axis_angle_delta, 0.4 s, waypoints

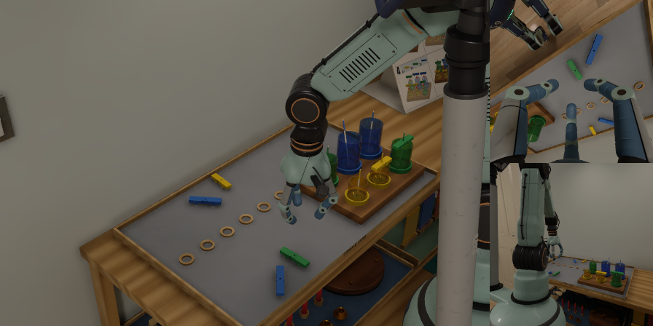R 272 123 153, 0 -1 -100, 87 49 0, 46, tips 0 -31 147, 27 15 146, -26 16 146. Base. Camera -315 882 948, 57 -58 -58, -72 -70 -1

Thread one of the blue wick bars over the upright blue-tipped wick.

position: -0.7 7.6 -7.1; rotation: 0.08 0.02 1.00 9.7; gripper: 4.6; thumb: 0.0 0.0 0.0; index: 0.0 0.0 0.0; middle: 0.0 0.0 0.0
base: 0.0 0.0 0.0
